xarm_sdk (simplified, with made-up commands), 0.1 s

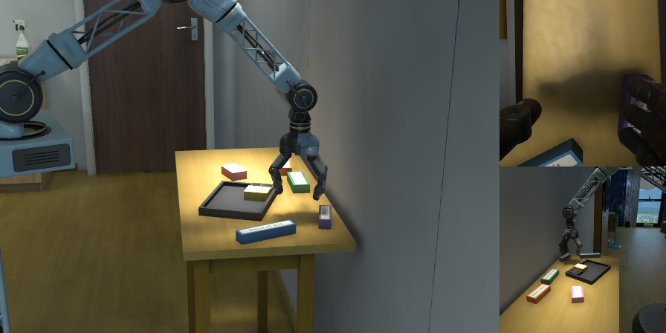R 800 -170 87, -1 0 -100, 83 -56 -1, 89, tips 0 -57 176, 30 55 178, 0 55 178, -30 54 178. Camera -148 -1823 780, 41 86 -31, 90 -43 0
arm.set_servo_cartesian([800.3, -169.9, 87.4, -179.7, 0.3, 55.8])
arm.set_gripper_position(494)
arm.move_thumb(0.0, -56.9, 175.9)
arm.move_index(30.3, 54.7, 178.1)
arm.move_middle(0.0, 54.9, 178.2)
arm.move_ring(-30.3, 54.4, 177.9)

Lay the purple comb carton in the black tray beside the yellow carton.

arm.set_servo_cartesian([814.5, -210.0, 84.2, -179.7, 0.3, 57.3])
arm.set_gripper_position(500)
arm.move_thumb(0.0, -57.6, 175.9)
arm.move_index(30.3, 55.1, 178.1)
arm.move_middle(0.0, 55.3, 178.2)
arm.move_ring(-30.3, 54.8, 177.9)
